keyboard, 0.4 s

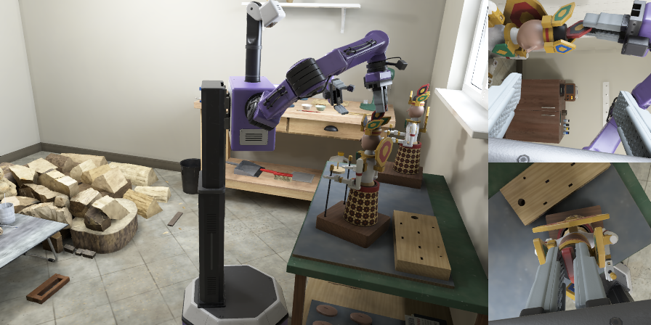R 470 264 1295, 19 97 -17, -67 0 -74, 15. L 393 278 1508, 15 14 -98, -23 -96 -18, 94. Base. Camera 750, 1 34 94, 100 -3 0

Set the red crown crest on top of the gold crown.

R> a10 r37 w7 e1
